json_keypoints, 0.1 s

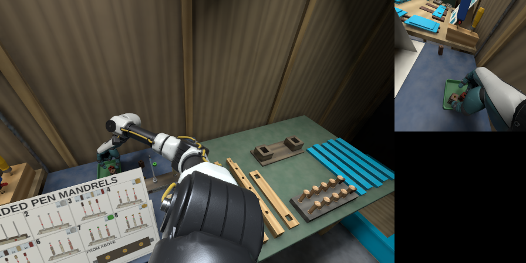R 472 -498 890, -6 25 -97, 97 22 0, 22, tips 15 21 125, 15 74 126, 7 43 74, -10 40 66, -21 40 59. Base. Head -79 40. Camera 15 -90 1505, 14 -75 -64, -98 -20 1
{"arm": {"points": [478.9, -528.9, 1005.9, 451.5, -503.2, 890.0, 492.7, -493.7, 890.0], "thumb": [14.6, 21.2, 125.1], "index": [14.9, 73.9, 126.3], "middle": [6.6, 43.1, 73.6], "ring": [-9.8, 40.1, 66.0], "little": [-21.2, 39.7, 59.2]}, "base": [0.0, 0.0, 0.000], "head": [-1.370, 0.694]}

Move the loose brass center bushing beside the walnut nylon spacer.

{"arm": {"points": [478.7, -528.8, 1005.9, 432.6, -507.5, 890.0, 511.4, -489.4, 890.1], "thumb": [14.6, -7.8, 124.1], "index": [14.9, 102.9, 124.3], "middle": [6.5, 43.3, 73.6], "ring": [-9.9, 40.0, 66.0], "little": [-21.2, 38.7, 59.2]}, "head": [-1.368, 0.694]}
